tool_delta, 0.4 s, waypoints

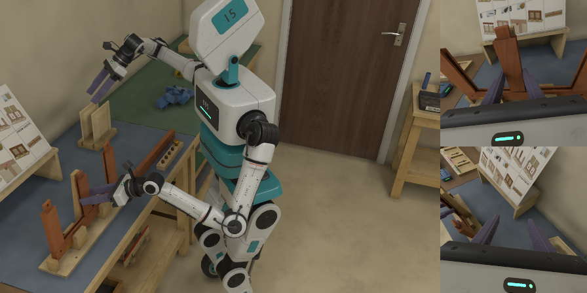R -474 817 1541, -63 72 -30, -43 0 91, 72. L -438 1028 1188, -93 35 13, 16 6 98, 45. Base. Camera 1194, 1 56 83, 100 -2 0

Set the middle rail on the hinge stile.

R500500500 L496500502500500500521 B500500500
